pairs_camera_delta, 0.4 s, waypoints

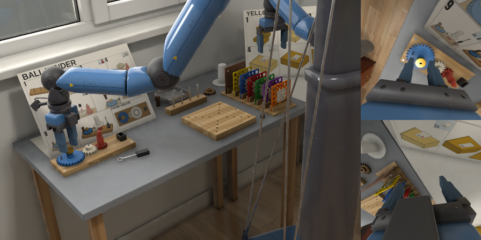R 370 -294 1862, 7 89 45, 94 -21 26, 94. L -350 78 1442, 7 89 46, 50 -43 75, 37. Base. Camera 776, -7 -89 -45

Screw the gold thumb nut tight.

R: position x=+0 y=+0 z=+0 | L: position x=+1 y=+9 z=+4 rotation rx=-0.7 ry=-8.1 rz=-4.2 | base forward=+0 left=+0 turn_left=+0.0
